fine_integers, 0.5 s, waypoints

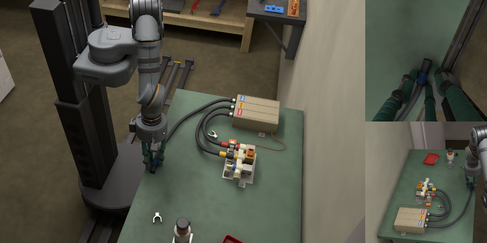R 331 -319 21, 1 -10 -100, -42 -90 8, 38. Camera 599 -1027 1035, -16 66 -73, 97 24 2
33061,-31887,2116,29777,-6558,444,3750

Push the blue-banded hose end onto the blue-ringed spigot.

33061,-31883,1864,29764,-6564,455,1847
